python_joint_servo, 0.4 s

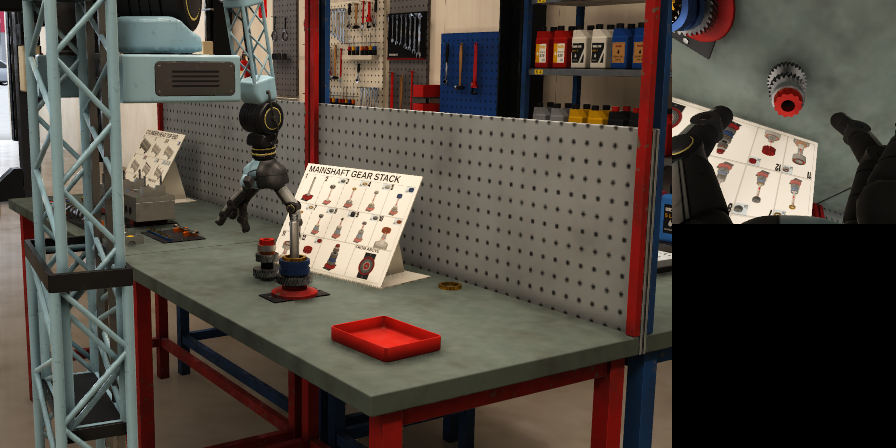R joints -57 63 -6 105 33 6 -108, 455 498 139, 9 8 -99, -64 77 0, 118, tips 0 -74 176, 30 124 157, 0 68 178, -30 125 157. Torso joints 872. Camera -356 -1657 544, 41 89 -17, 91 -42 1
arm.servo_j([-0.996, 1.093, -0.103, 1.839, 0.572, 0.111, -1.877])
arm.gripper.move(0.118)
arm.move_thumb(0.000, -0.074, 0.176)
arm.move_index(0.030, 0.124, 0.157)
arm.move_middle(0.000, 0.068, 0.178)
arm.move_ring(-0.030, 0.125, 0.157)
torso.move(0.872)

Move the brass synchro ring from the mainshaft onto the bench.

arm.servo_j([-0.854, 0.929, 0.004, 2.079, 0.493, -0.098, -1.905])
arm.gripper.move(0.091)
arm.move_thumb(0.000, -0.062, 0.176)
arm.move_index(0.030, 0.125, 0.157)
arm.move_middle(0.000, 0.050, 0.178)
